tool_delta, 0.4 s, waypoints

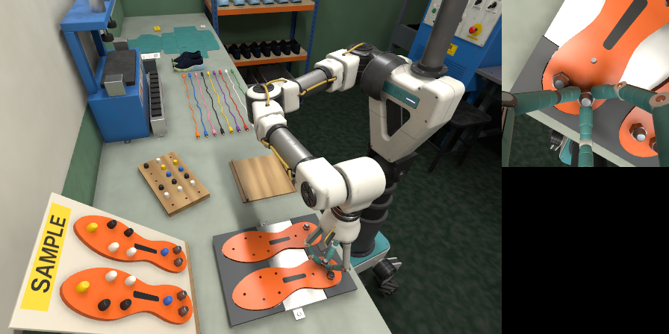R 199 653 363, 0 100 0, -35 0 94, 13, tips 0 -12 199, 12 6 199, -11 7 199. Base. Camera 1529, 1 67 74, 100 -2 0

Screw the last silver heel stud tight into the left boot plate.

R500499499500500620488t500513496i482491493m516490493 B500500500
